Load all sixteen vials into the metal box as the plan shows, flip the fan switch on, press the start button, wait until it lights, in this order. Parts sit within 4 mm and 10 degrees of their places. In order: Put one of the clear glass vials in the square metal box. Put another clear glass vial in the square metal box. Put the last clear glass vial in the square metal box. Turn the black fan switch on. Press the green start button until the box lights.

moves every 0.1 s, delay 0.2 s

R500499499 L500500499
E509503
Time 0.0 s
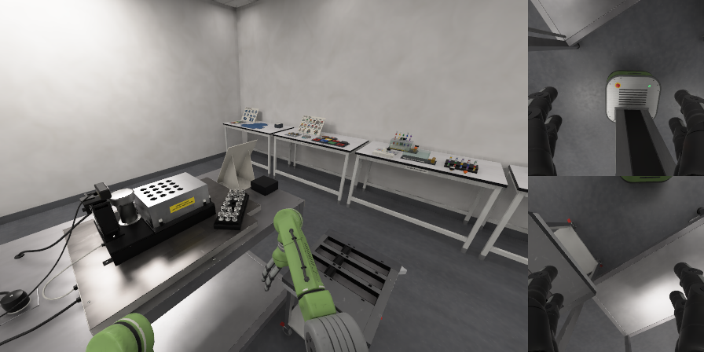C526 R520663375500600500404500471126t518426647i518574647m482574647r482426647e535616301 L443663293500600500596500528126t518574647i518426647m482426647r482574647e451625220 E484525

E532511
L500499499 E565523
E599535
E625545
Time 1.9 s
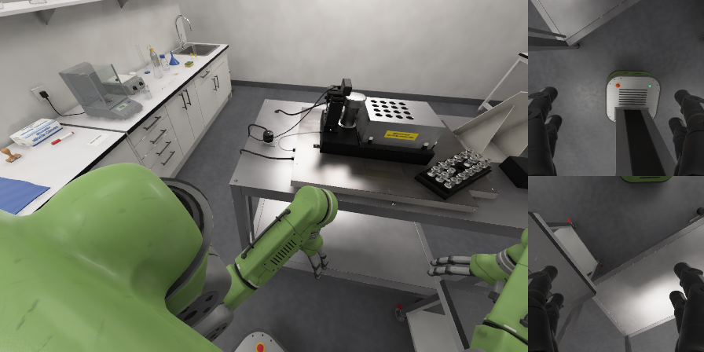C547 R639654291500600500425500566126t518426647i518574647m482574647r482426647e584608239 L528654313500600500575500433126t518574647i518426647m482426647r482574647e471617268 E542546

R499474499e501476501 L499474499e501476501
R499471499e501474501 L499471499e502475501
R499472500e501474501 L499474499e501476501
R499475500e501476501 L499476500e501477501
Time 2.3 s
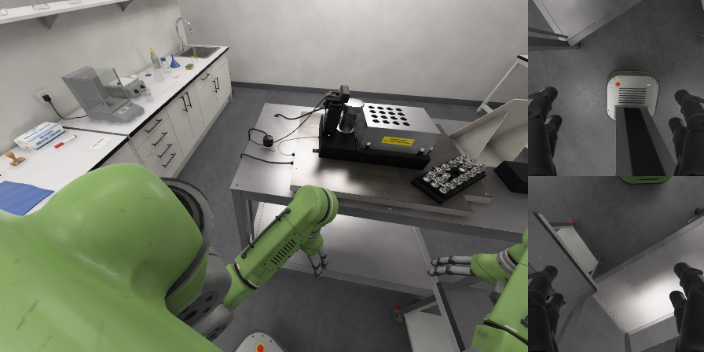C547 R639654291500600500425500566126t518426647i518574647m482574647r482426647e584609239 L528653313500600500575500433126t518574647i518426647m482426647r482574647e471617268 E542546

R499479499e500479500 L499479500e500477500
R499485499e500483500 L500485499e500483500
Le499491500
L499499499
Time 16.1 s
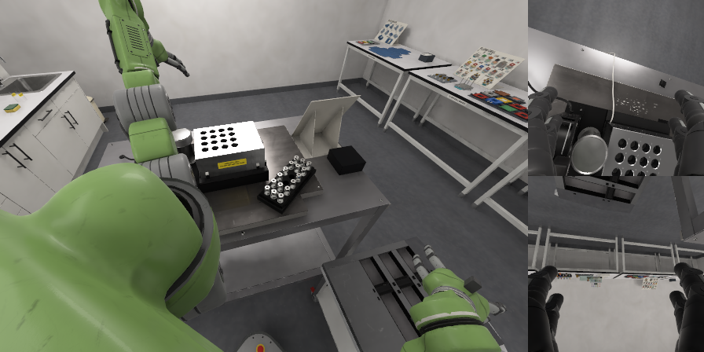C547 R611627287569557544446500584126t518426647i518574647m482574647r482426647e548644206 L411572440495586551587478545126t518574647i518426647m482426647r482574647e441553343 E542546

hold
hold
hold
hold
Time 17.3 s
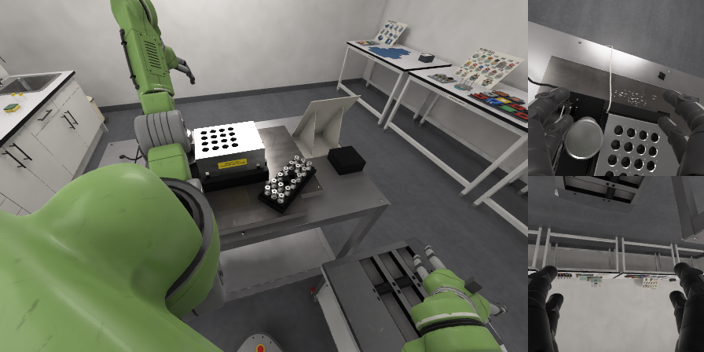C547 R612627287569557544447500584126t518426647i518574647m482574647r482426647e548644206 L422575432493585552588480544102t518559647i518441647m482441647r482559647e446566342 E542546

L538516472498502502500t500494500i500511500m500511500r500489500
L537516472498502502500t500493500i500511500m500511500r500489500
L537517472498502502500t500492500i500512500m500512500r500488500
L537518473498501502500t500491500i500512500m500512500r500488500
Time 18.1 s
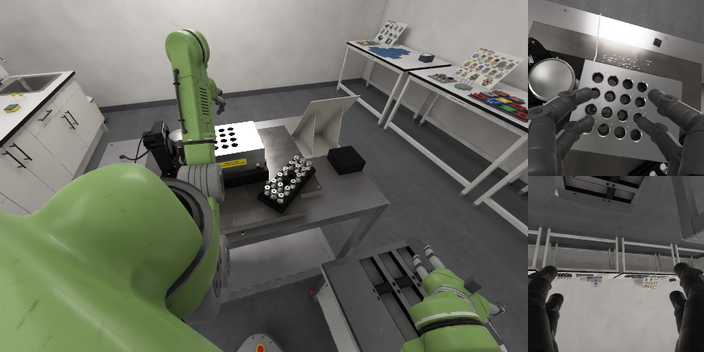C547 R611627287569557544447500585126t518426647i518574647m482574647r482426647e548644207 L453590410490586551591487540058t518542647i518468647m482468647r482532647e465590327 E542546

L536521473498502502500t500488500i500505500m500505500r500495500
L536521474498501502500t500491500i500502500m500502500r500498500
L536522474498501502500t500494498i500512497m500512497r500488497
L536523474498502502500t500497500i500501500m500501500r500499500
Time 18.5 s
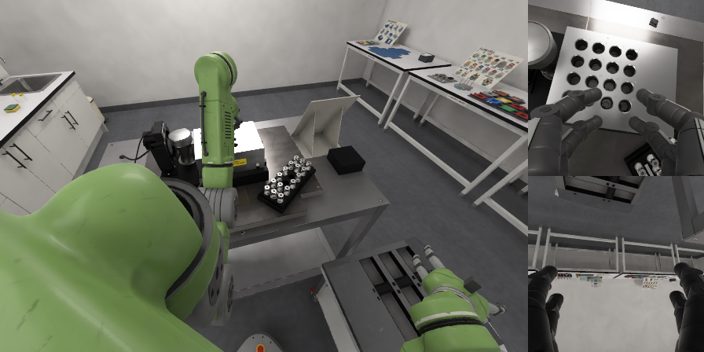C547 R611627287569557544447500585126t518426647i518574647m482574647r482426647e548644207 L468598400488586550592491538035t518528647i518477647m482477647r482523647e473599316 E542546

L535524474498502502500t500496499i500504499m500504499r500496499
L535525475498502503500t500498501i500495501m500495501r500505501
L534525475
L534526475498501502500
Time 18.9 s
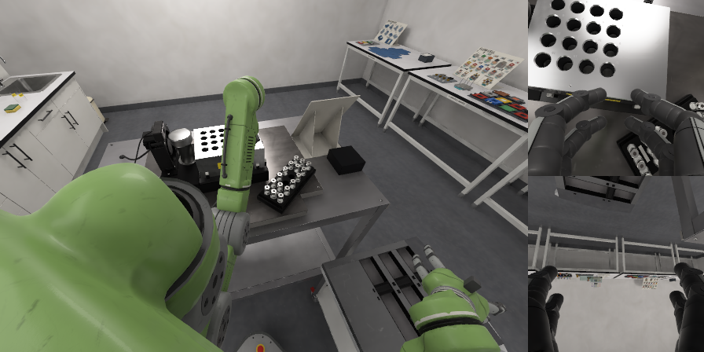C547 R611627287569557544447500584126t518426647i518574647m482574647r482426647e548644207 L483608389486586549593495536025t518523646i518482646m482482646r482518646e480607306 E542546

L533527476498502502500
L532528477499502502500
L530528478499501502500
L526527480
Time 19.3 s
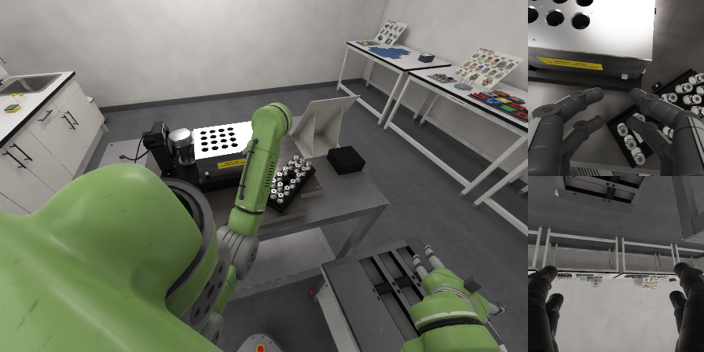C547 R611627287569557544447500584126t518426647i518574647m482574647r482426647e548644207 L497619380484586548594499534028t518522647i518478646m482478646r482522646e484614297 E542546

L520525484
L514521489
L508515494
L503510497
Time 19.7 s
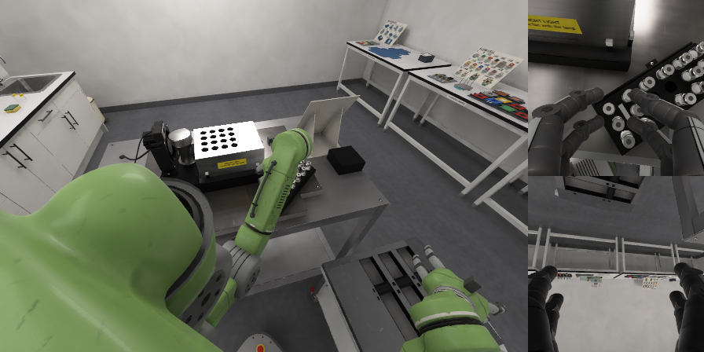C547 R611627287569557544446500584126t518426647i518574647m482574647r482426647e548644207 L507630372483586547594500534028t518522647i518478647m482478647r482522647e485620290 E542546

L500504498
hold
hold
hold
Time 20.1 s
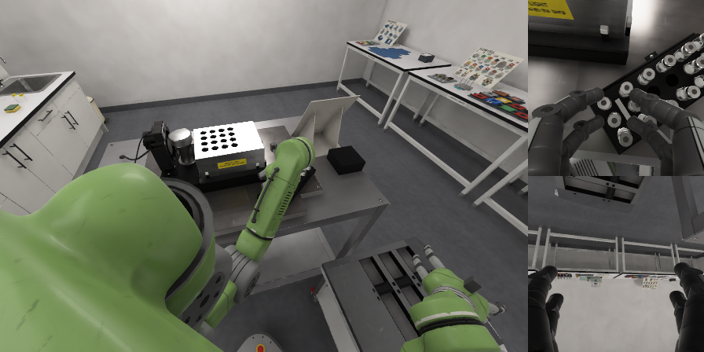C547 R611627287569557544446500584126t518426647i518574647m482574647r482426647e548644207 L509634371483587547594500534028t518522647i518478647m482478647r482522647e485623288 E542546

hold
hold
L499500501
hold
L499500500
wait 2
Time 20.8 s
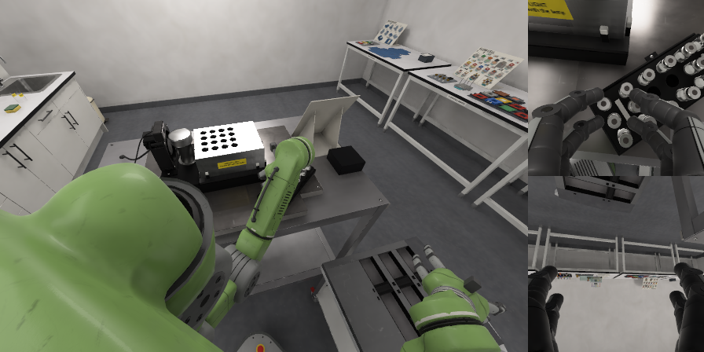C547 R611627287569557544446500584126t518426647i518574647m482574647r482426647e548644207 L509634372483587547594500534028t518522647i518478647m482478647r482522647e485623289 E542546

L499504498
L499509498
L499513498
L499515498
L499514497
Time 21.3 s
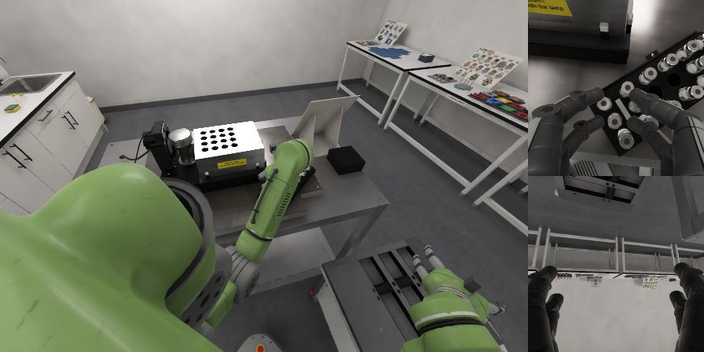C547 R611627287569557544446500584126t518426647i518574647m482574647r482426647e548644207 L509636372483587547594500534028t518522647i518478647m482478647r482522647e485625288 E542546

L499510497
L499505498
hold
L500500499
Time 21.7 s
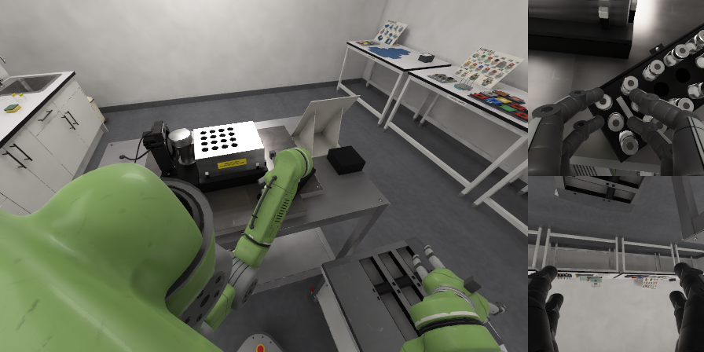C547 R611627287569557544446500584126t518426647i518574647m482574647r482426647e548644207 L509642371483587547594500534028t518522647i518478647m482478647r482522647e483628286 E542546

hold
Lt500496500i500503500m500503500r500497500
Lt500494500i500505500m500505500r500495500
Lt500494500
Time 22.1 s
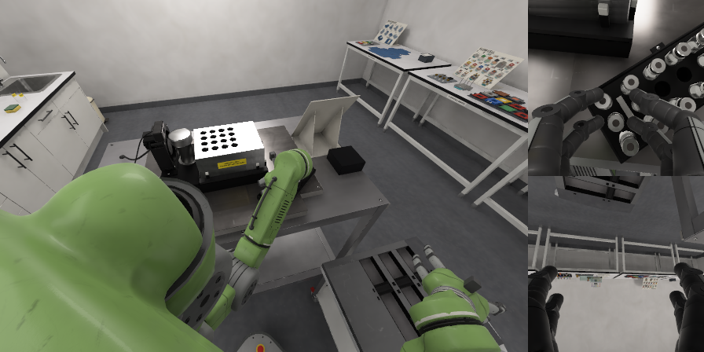C547 R611627287569557544446500584126t518426647i518574647m482574647r482426647e548644207 L509643371483587547594500534028t518522647i518478647m482478647r482522647e483628286 E542546

Lt500496500i500505500m500505500r500495500
Lt500496498i500505498m500505498r500495498
Lt500496498i500505498m500505498r500495498
L500498499t500499500i500501500m500502500r500498500
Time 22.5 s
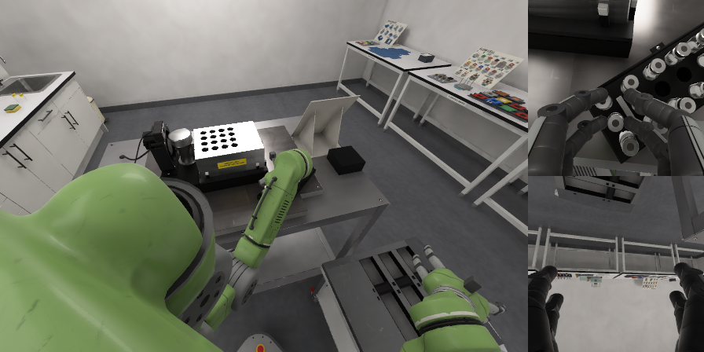C547 R611627287569557544446500584126t518426647i518574647m482574647r482426647e548644207 L509643371483587547594500534016t518516647i518484647m482483647r482517647e483628286 E542546

L500494499t500502501
L499488499
L499480499m500503500r500497500
L499471499
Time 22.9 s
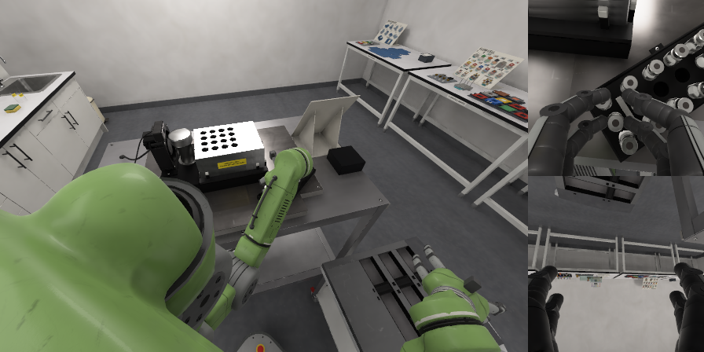C547 R611627287569557544446500584126t518426647i518574647m482574647r482426647e548644207 L509641371483587547594500534013t518514646i518485646m482483647r482517647e484628286 E542546

L497460501501500500500
L493451504501499501500m500503499r500496499
L486446509503496501500m500504499
L479447515504494501500e507473522
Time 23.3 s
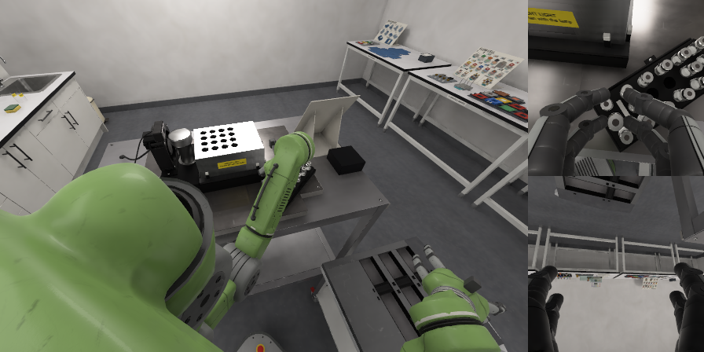C547 R611627287569557544446500584126t518426647i518574647m482574647r482426647e548644207 L508628372483586548594500534014t518515646i518485646m482484647r482517647e485621289 E542546

L471452522505492502500
L465457527505490503500m500504498r500496498
L460464530505488503500
L457469532505488502500m500505498r500495498
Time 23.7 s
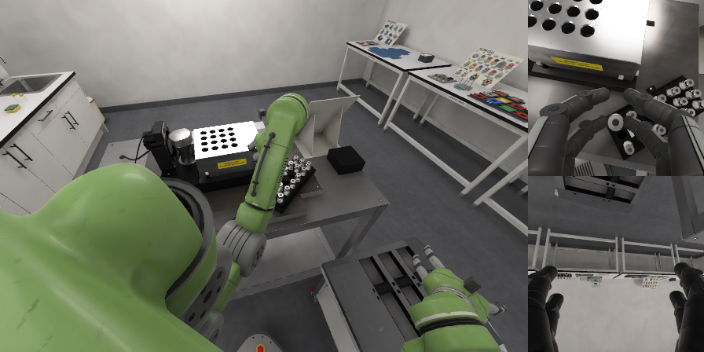C547 R611627287569557544446500584126t518426647i518574647m482574647r482426647e548644207 L498607380476583550591500542014t518515646i518485646m482484647r482516647e487609298 E542546

L454476534504487502500
L453480535503487502500
L453485537502487501500
L452489538501487500500
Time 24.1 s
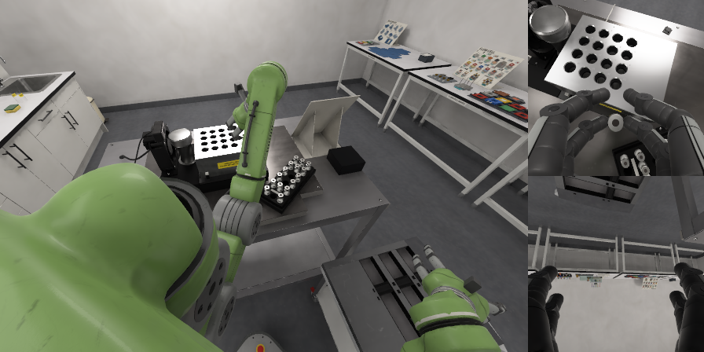C547 R611627287569557544446500584126t518426647i518574647m482574647r482426647e548644207 L479595394465580548581500558014t518515646i518485646m482484647r482516647e486600310 E542546

L451494538500486499500m500506498r500494498
L451498538499487498500
L451503538499487497500
L453508536498487496500
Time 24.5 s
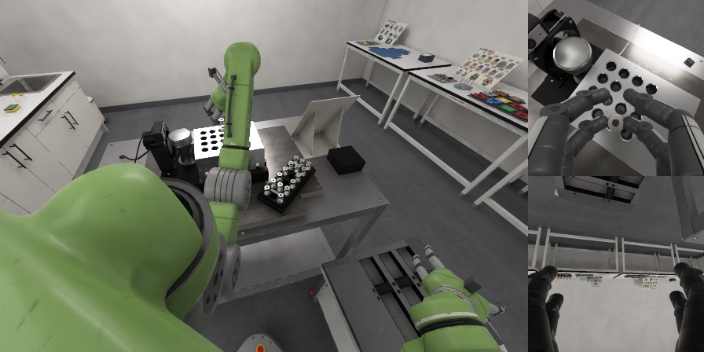C547 R611627287569557544446500584126t518426647i518574647m482574647r482426647e548644206 L459591409457581539568501573014t518515646i518485646m482484647r482516647e480592325 E542546

L459514530498489496500
L467518524499492496500
L479521516500495497500m500507498r500493498
L488520509501497498500
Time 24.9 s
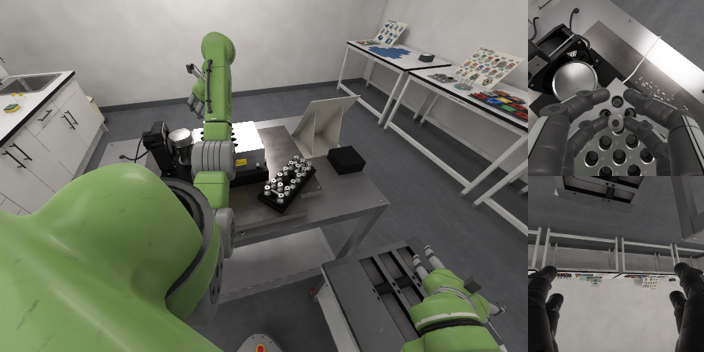C547 R611627287569557544446500584126t518426647i518574647m482574647r482426647e548644206 L440596423455585527554501584014t518515646i518485646m482484647r482516647e472583339 E542546

L495517503
L499512500
L500506499500500500500
hold
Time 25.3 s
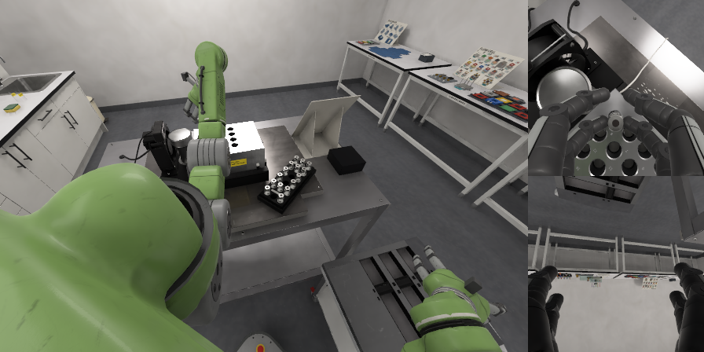C547 R611627286569557544446500584126t518426647i518574647m482574647r482426647e548644206 L435603427456586525550500586014t518515646i518485646m482484647r482516647e468584343 E542546

Lr500492497
L500500498
Lm500508497
hold
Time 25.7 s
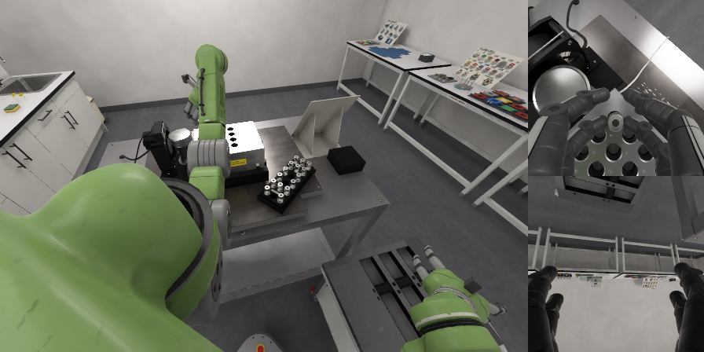C547 R611627287569557544446500584126t518426647i518574647m482574647r482426647e548644206 L435605428456587525550500586014t518515646i518485646m482484647r482516647e467585343 E542546

L501498497
L502498497
hold
hold
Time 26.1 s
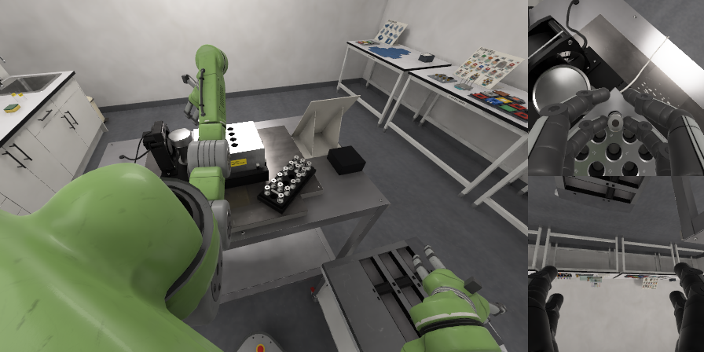C547 R611627287569557544446500584126t518426647i518574647m482574647r482426647e548644206 L435605428456587525550500586014t518515646i518485646m482484647r482516647e468585343 E542546

hold
L499500498r500492497
L498502498
L498506498m500509497
L499509498
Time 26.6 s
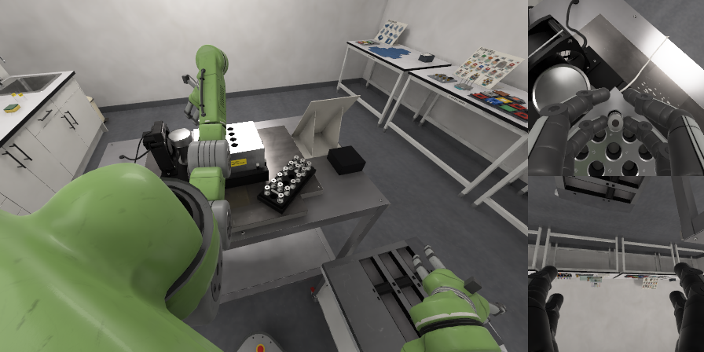C547 R611627287569557544446500584126t518426647i518574647m482574647r482426647e548644206 L435605428456587525550500586014t518515646i518485646m482484647r482516647e468585343 E542546

L500511498
L500512498r500491497
L500510498
L500506498
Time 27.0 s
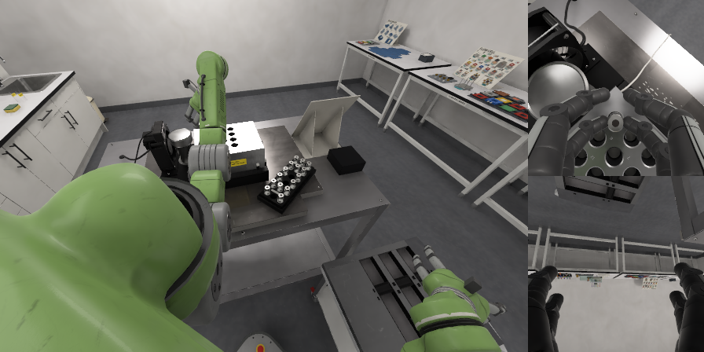C547 R611627287569557544446500584126t518426647i518574647m482574647r482426647e548644206 L435609428457587525550500586014t518515646i518485646m482484647r482516647e467588343 E542546

hold
hold
hold
Lt500506500i500494500m500503497r500498498
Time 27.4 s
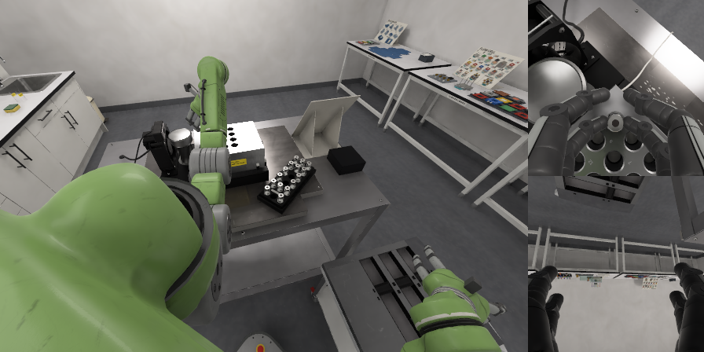C547 R611627286569557544446500584126t518426647i518574647m482574647r482426647e548644206 L435612428456587525550500586014t518515646i518485646m482484647r482515647e467591342 E542546

L500498498t500507500i500493500m500501497r500500498
Lm500499497r500501498
L500497498m500499499r500501499
L500492498m500498500r500502499
L502485497m500497501r500502500
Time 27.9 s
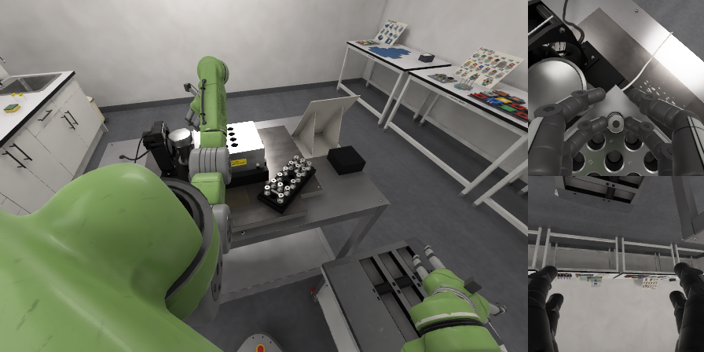C547 R611627287569557544446500584126t518426647i518574647m482574647r482426647e548644206 L435612428456587525550500586026t518522646i518480646m482484645r482517645e467590342 E542546

L508478497501501500500m500496502r500503501
L517473496501503500500m500496502r500503502
L534475493500507500500
L549481491500510500500r500502501
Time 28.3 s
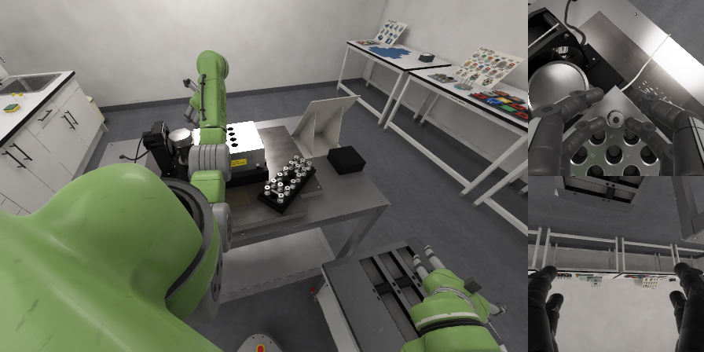C547 R611627286569557544446500584126t518426647i518574647m482574647r482426647e548644206 L436607427457586526551500586028t518522646i518478646m482481645r482519645e468587342 E542546

L558489490500512500500
L562495490499513500500
L562501489499513500500
L561504489500513500500
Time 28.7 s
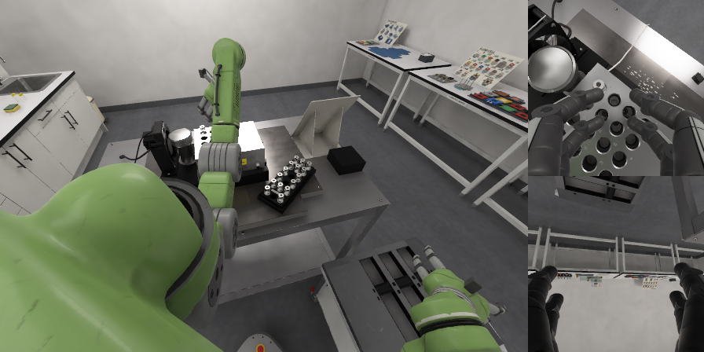C547 R611627287569557544447500584126t518426647i518574647m482574647r482426647e548644206 L455599425460586532562499579028t518522646i518478646m482478646r482522647e476586340 E542546

L561508490500512499500
L561510490499512499500
L560513490499513500500
L560515490500513500500
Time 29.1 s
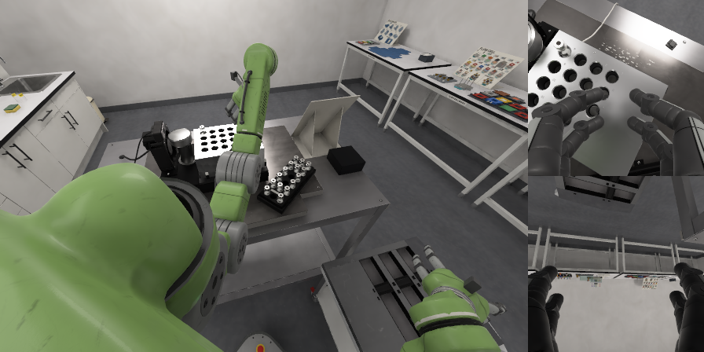C547 R611627287569557544446500584126t518426647i518574647m482574647r482426647e548644206 L481600422467586538575500566028t518522646i518478646m482478646r482522647e487589335 E542546

L559518489500512499500
L558521489500512499500
L556524490500512500500
L554529491500512500500
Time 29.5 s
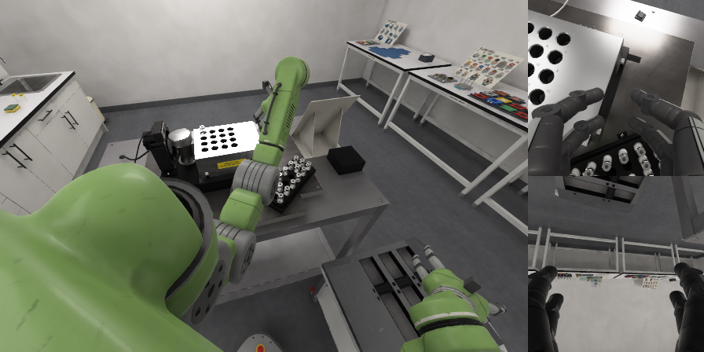C547 R611627287569557544446500584126t518426647i518574647m482574647r482426647e547644206 L506607419474586543586500551028t518522646i518478646m482478646r482522647e498594331 E542546

L550534491500511499500
L545538492501510499500
L534541494501507499500
L523541495500505499500
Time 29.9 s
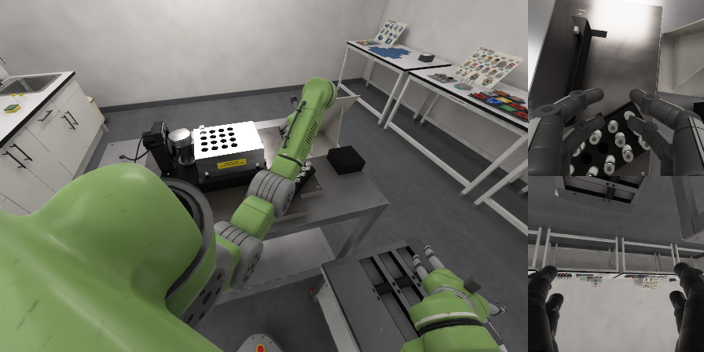C547 R611627287569557544446500584126t518426647i518574647m482574647r482426647e547644206 L529620415482587546593501536028t518522646i518478646m482478646r482522647e506600327 E542546

L512535497500503499500
L504527498
L500518499
L498513499
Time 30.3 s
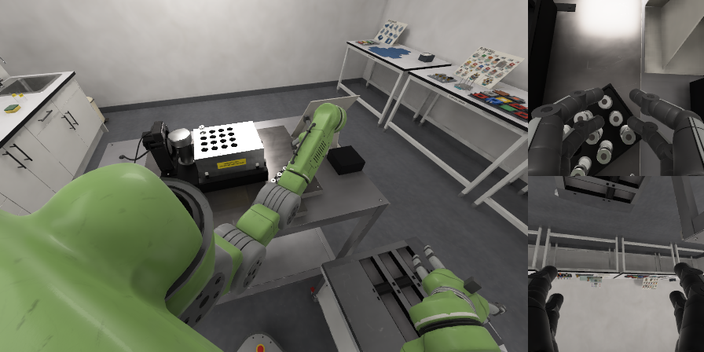C547 R611627287569557544446500584126t518426647i518574647m482574647r482426647e547644206 L541636414485587548596501529028t518522646i518478646m482478646r482522647e509608323 E542546

hold
L499502498
hold
hold
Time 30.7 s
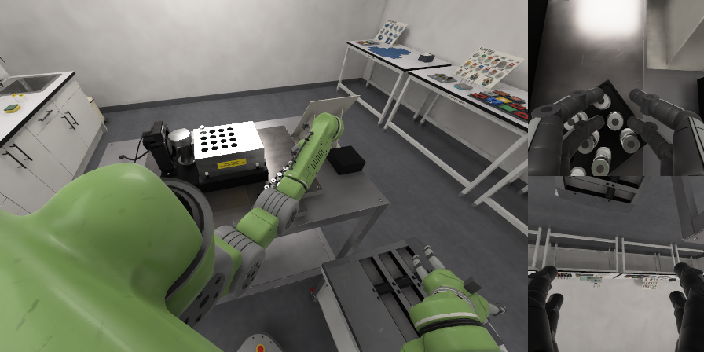C547 R611627287569557544446500584126t518426647i518574647m482574647r482426647e547644206 L541643414486587548596500528028t518522646i518478646m482478646r482522647e508611322 E542546

hold
hold
hold
L499499500
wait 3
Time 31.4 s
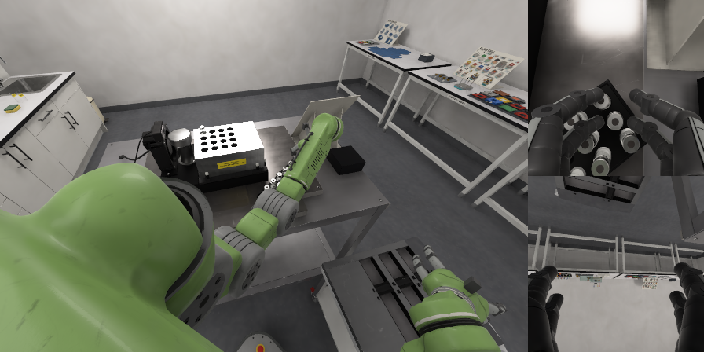C547 R611627287569557544446500584126t518426647i518574647m482574647r482426647e547644206 L541643414486587548596500528028t518522646i518478646m482478646r482522647e508611322 E542546

L498499499t500495500i500504500m500505500r500495500
hold
Li500504500r500495500
Lt500496500i500504500m500504500r500496500
Lt500497499i500505499m500505498r500495498
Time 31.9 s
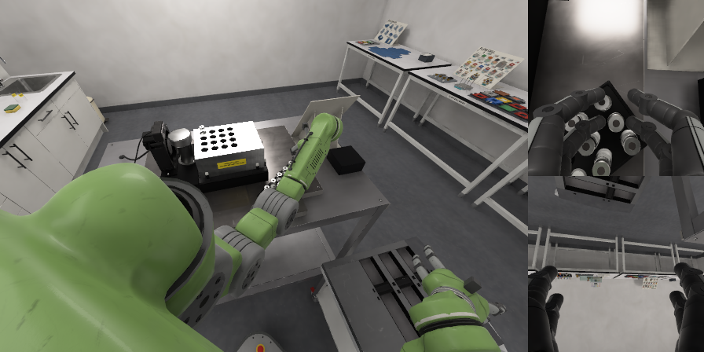C547 R611627287569557544446500584126t518426647i518574647m482574647r482426647e547644206 L540643414486587548596500528022t518519646i518481646m482481647r482519647e508611322 E542546

Lr500495498
Lt500497499i500504499m500506498r500494498
L500497499
L499493499
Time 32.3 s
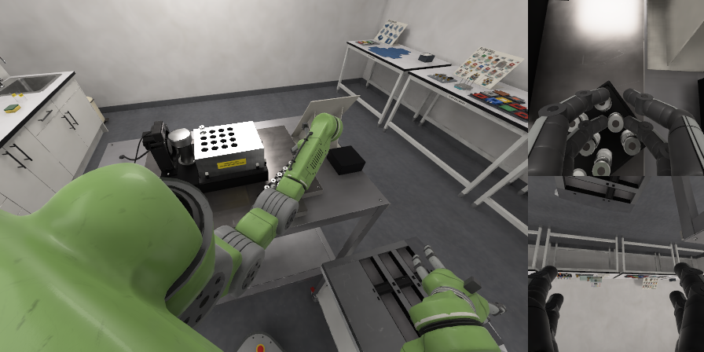C547 R611627287569557544446500584126t518426647i518574647m482574647r482426647e547644206 L540643414486587548596500528013t518515646i518486646m482484646r482516646e508611322 E542546

L499487499
L499479499
L500470499
L497459499t500502501i500497501m500501500r500499500
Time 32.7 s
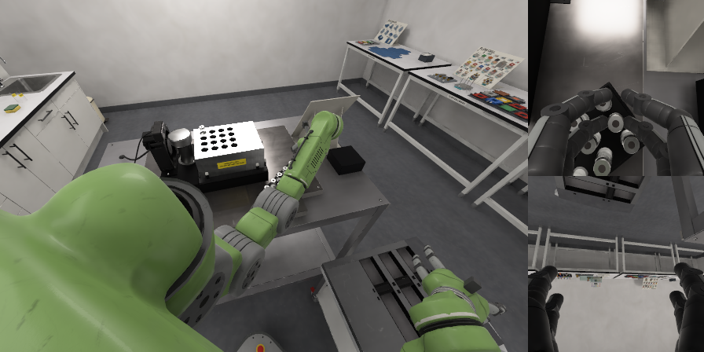C547 R611627287569557544446500584126t518426647i518574647m482574647r482426647e547644206 L540640414486587548596500528009t518513645i518488645m482484646r482516646e508610323 E542546

L494449499500498500500
L485443501500496500500t500502501r500498500
L475444503500494501500i500499501m500502500
L464450505500492500500
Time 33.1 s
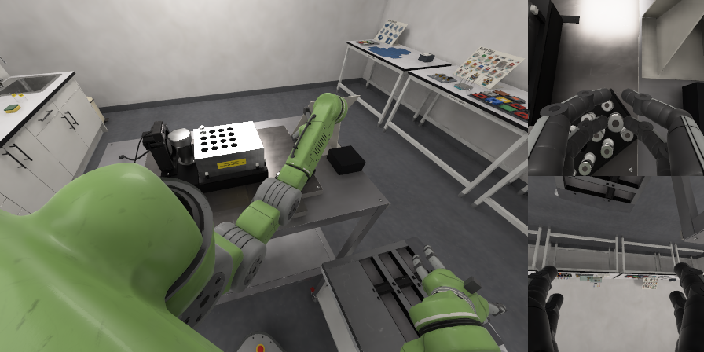C547 R611627287569557544446500584126t518426647i518574647m482574647r482426647e547644206 L539624415486586548596499529012t518514646i518486646m482484647r482517647e509602325 E542546

L455457506500490500500m500503500r500497499
L447467508499488500500
L444475509499487501500r500496499
L441482509500486501500m500504499
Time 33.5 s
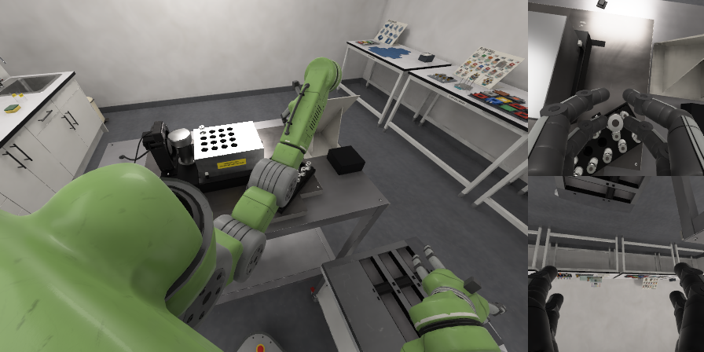C547 R611627287569557544446500584126t518426647i518574647m482574647r482426647e547644206 L525603417481586547592499539014t518515646i518485647m482483647r482517647e505590330 E542546

L440487509500486500500
L439492509500486500500r500496499
L438496509500486500500
L438502508500486501500m500505498
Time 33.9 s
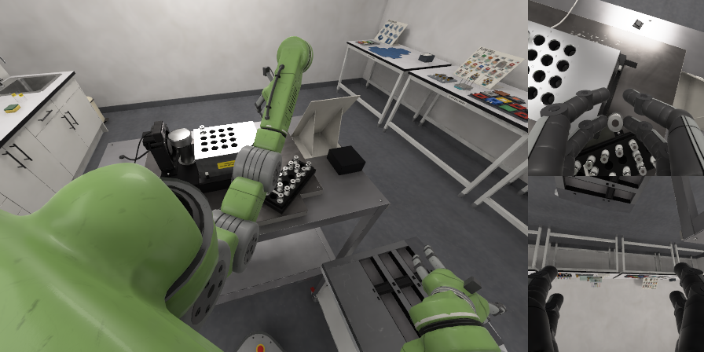C547 R611627287569557544446500584126t518426647i518574647m482574647r482426647e547644206 L501595421472587541583500556014t518515646i518485647m482484647r482516647e496583334 E542546

L438503509500486501500r500495499
L439506509500486501500
L442509508501486500500m500505498r500495498
L448511507501488500500r500494498
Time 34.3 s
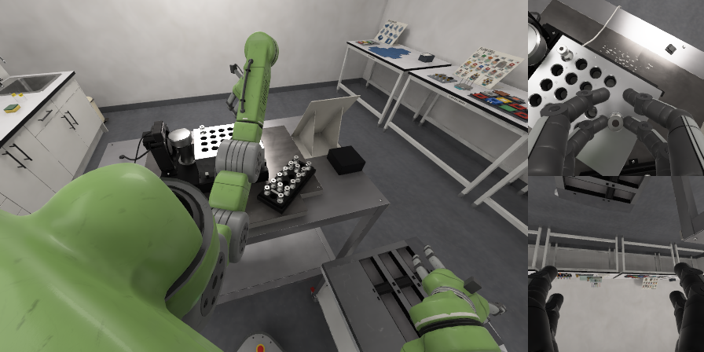C547 R611627287569557544446500584126t518426647i518574647m482574647r482426647e548644206 L474596425464587534569500572014t518515646i518485647m482484647r482516647e485582339 E542546

L456510505501490500500
L466509503501492501500
L476508502501494501500m500506498r500494498
L485507501
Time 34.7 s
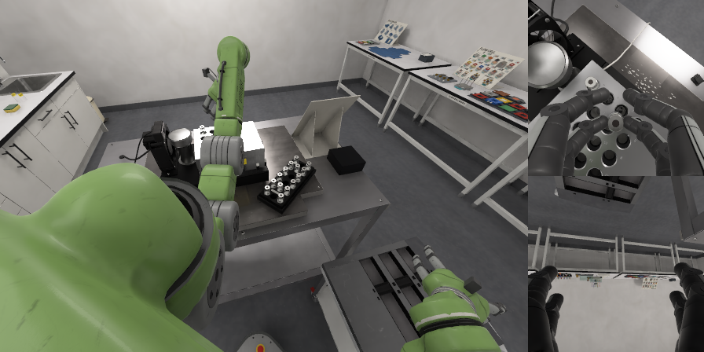C547 R611627286569557544446500584126t518426647i518574647m482574647r482426647e548644206 L452600429459587527555500583014t518515646i518485647m482484647r482516647e475582343 E542546

L492506499500499500500
L497504498500499500500
Lr500493497
hold
